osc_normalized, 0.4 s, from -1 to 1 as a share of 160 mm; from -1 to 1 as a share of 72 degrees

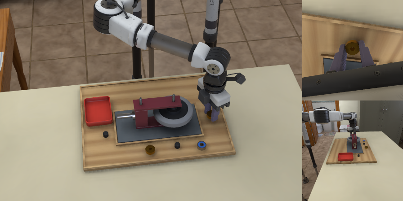R 679 226 34, 0 0 -100, 75 66 0, 27. Base. Camera 1763 281 1227, -67 -15 -73, -21 98 -1

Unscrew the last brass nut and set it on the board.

[0.001, -0.004, -0.050, -0.001, 0.000, -0.003, 0.27, 0.000, 0.000, 0.000]
